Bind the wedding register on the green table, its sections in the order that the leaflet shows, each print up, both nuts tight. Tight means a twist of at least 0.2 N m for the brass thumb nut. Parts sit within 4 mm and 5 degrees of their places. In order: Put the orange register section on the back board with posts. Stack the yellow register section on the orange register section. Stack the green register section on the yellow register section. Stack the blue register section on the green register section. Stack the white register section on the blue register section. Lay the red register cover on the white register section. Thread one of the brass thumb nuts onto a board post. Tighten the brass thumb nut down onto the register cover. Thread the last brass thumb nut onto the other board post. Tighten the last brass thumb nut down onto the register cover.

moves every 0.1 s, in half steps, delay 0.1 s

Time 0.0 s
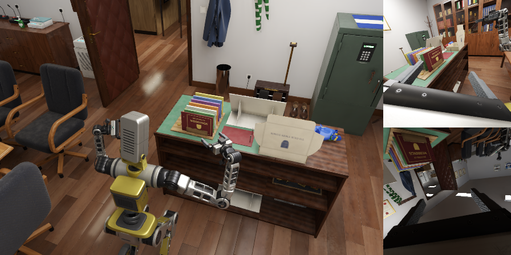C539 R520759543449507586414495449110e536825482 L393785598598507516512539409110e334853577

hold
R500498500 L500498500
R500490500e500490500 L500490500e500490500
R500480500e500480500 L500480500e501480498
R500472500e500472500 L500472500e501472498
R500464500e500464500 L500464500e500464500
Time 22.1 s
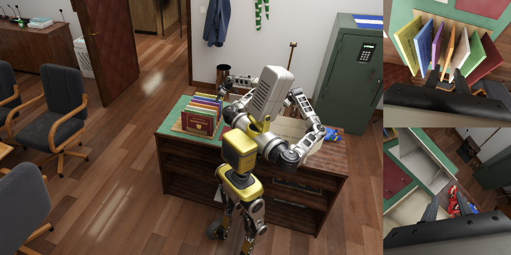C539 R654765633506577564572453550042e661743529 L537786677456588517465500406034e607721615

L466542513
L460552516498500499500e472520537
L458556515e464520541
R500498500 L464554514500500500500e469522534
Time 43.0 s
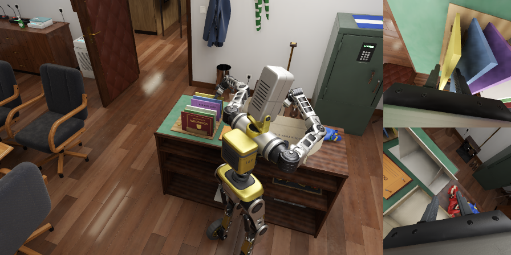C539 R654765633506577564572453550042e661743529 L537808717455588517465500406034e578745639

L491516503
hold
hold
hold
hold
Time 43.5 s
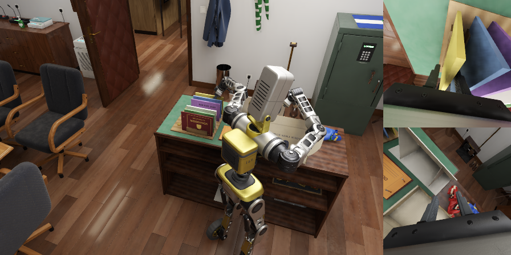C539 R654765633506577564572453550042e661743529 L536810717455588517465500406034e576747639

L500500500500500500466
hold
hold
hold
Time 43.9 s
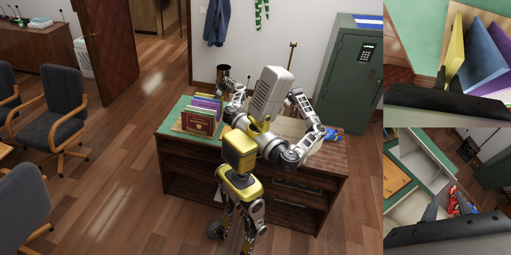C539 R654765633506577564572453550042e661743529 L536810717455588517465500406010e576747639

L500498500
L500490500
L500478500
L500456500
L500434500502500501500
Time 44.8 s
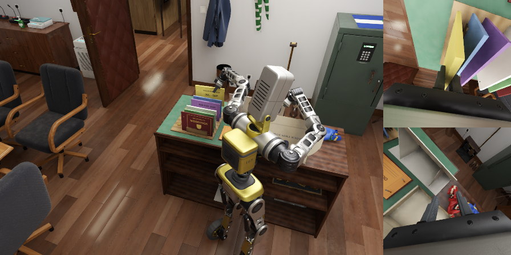C539 R654765633506577564572453550042e661742529 L536785717461590518470506405010e578730638

L510380485512480476500
L513380477509478472500
L517384465508476471500e489418473
L517392451504474469500e492416465
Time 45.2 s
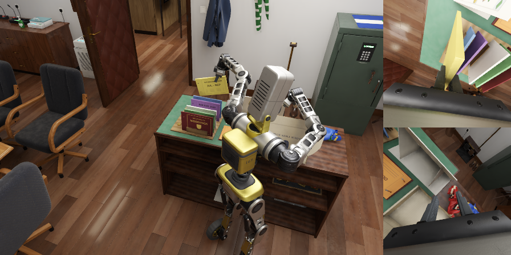C539 R654765633506577564572453550042e661743529 L539759712478596519489517402010e576712634

L518404435501472467500e498424460
L520420426498472464500e502432455
L523440421495470465500e505440455
L527458419493470464500e509448455
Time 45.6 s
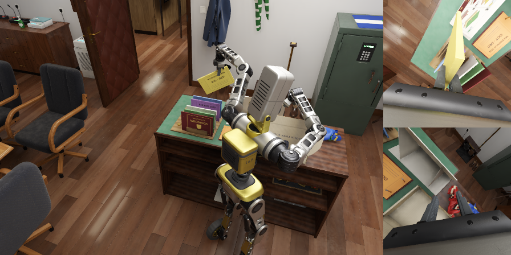C539 R654765633506577564572453550042e661743529 L543741696501599515516515402010e576696624

L529476420492472463500e511456456
L531492424490472462500e508464460
L532506430489470463500e508470464
L532512437489470463500
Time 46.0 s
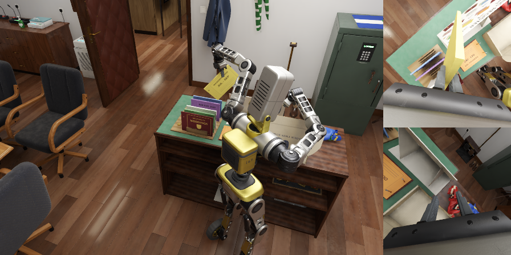C539 R654765633506577564572453550042e661743529 L550739677530595512542498409010e578688615

L530516443490472462500
L524518448490472462500
L519518455490472462500
L517518458488472460500e479482488
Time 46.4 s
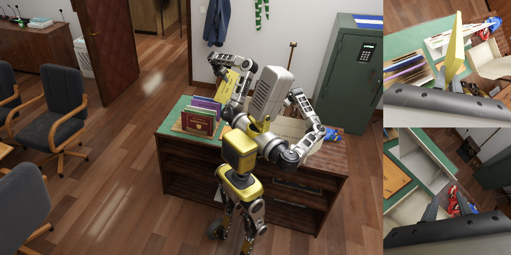C539 R654765633506577564572453550042e661743529 L555743668551585514556479420010e577684610

L516524463488474460500e470484494
L514532466488476460500e467488502
L517540465488476460500
L519548462487478459500
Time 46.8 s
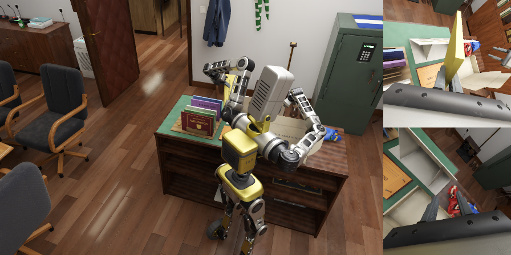C539 R654765633506577564572453550042e661742529 L559751659574564520560451437010e571681610

L522558462485478458500
L523566460485476458500
L524570458484476460500
L521572459482478463500
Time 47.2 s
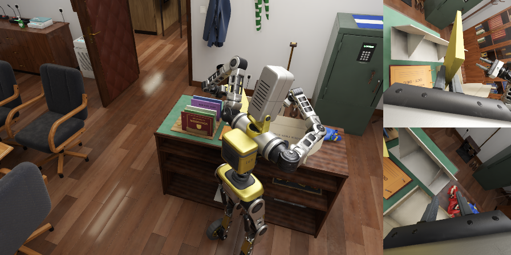C539 R654765633506577564572453550042e661743529 L564766650586542529551427455010e559684618

L516576463480476462500
L510578468480476462500
L505582475479476464500
L502586477479476464500
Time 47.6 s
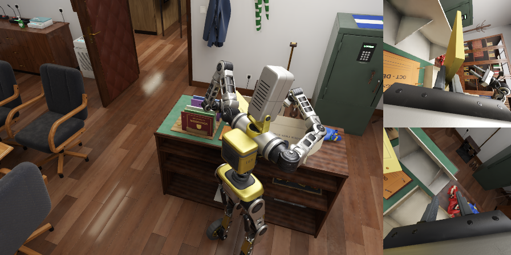C539 R654765633506577564572453550042e661743529 L567785643588523541534409476010e539700631

L499592477482474463500
L497598476483472464500
L497604473482472466500
L495604472483474469500
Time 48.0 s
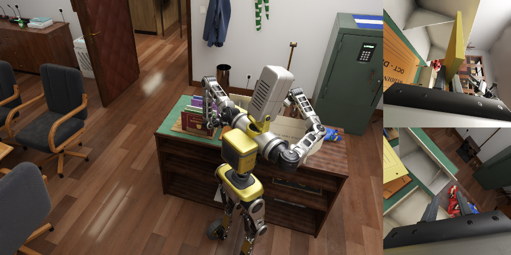C539 R654764633506577564572452550042e661742529 L566799640584516552526404487010e523723636

L505500503504498491500
hold
hold
hold
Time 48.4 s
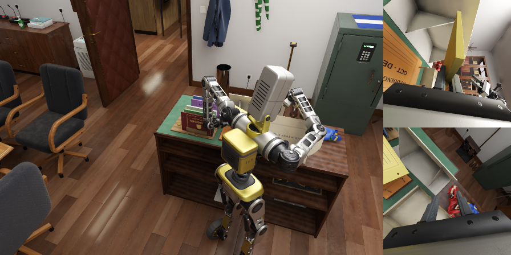C539 R654765633506577564572453550042e661743529 L566799640584513553524404486010e521724636

hold
L500494500
L500486500
L499478497502500494500
L500472493500498493500
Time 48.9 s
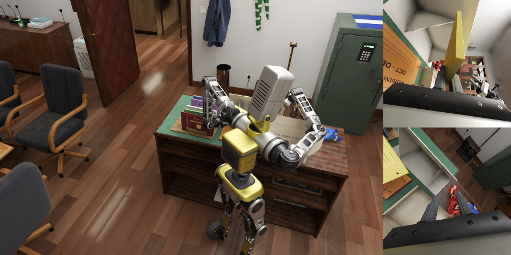C539 R654765633506577564572453550042e661743529 L566797640584512553522404486010e522723636

L499472487496492488500
L496474481492488480500
L497482473490486476500
L496490471489484473500
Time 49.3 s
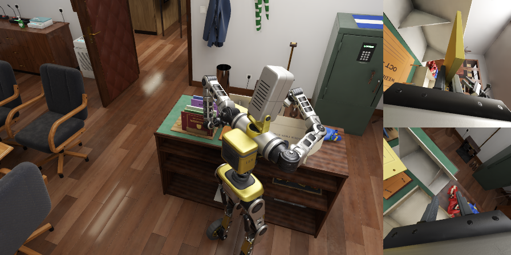C539 R654765633506577564572453550042e661743529 L566792636580505559511401493010e521725636

L498508474490486476500
L498528482493490483500
L500548490497496491500
L502562497499500494500
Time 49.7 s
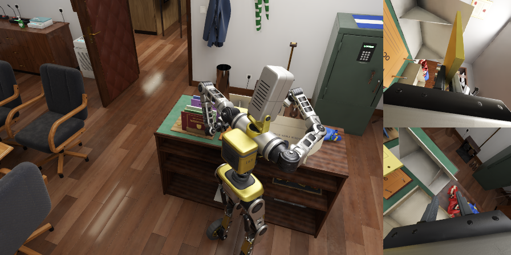C539 R654765633506577564572453550042e661743529 L565798632576498566498400500010e514738634

L502568501499500497500
L501568506
L500562507
L500556507
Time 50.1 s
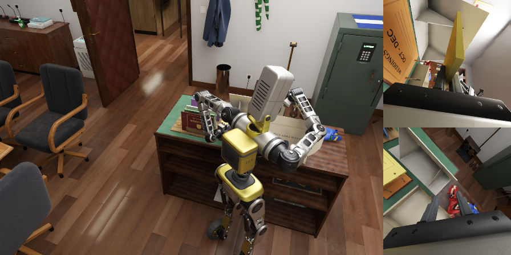C539 R654765633506577564572453550042e661743529 L565813633576498565497400500010e509752630

L502546508
L502536508e487528484
L500526507e489522485
L498516503e491512489
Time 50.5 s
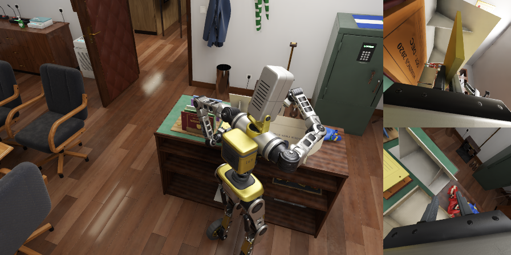C539 R654765633506577564572453550042e661743529 L565822634575498566497400501010e507759627

hold
hold
hold
L500498500
hold
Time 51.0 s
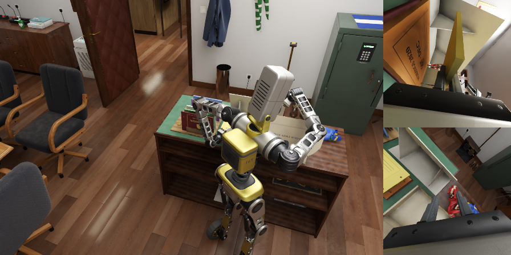C539 R654765633506577564572453550042e661742529 L565822635576498566497400501010e506759626

L500502500503498499500
L497506501503498502500
L496506499502498504500
L496506499
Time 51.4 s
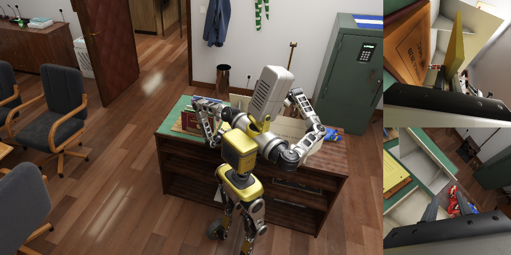C539 R654765633506577564572453550042e661742529 L565824635575499566500400499010e506760626

L500506500
L500508500
L500508500
L500508500
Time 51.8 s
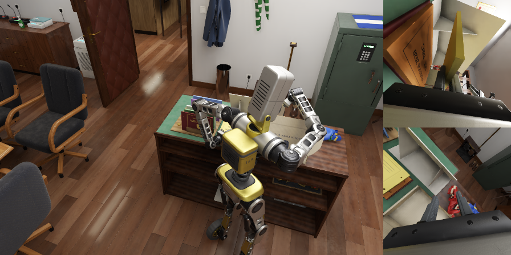C539 R654765633506577564572453550042e661742529 L565826635575500567500400500010e506761625

L500506500500500500500
L500506500499500502500
L500504500499500502500
L500504500497500501500
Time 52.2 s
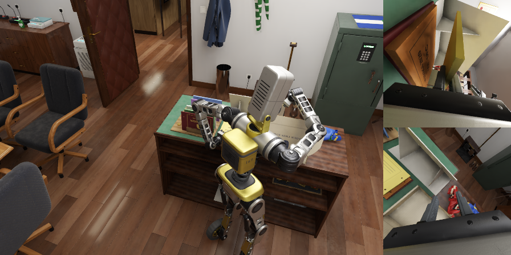C539 R654765633506577564572453550042e661742529 L565827635575502567502400501010e506762625

L500504500497500501500
L500504500499500502500
L500504500499500502500
L500506500498500503500
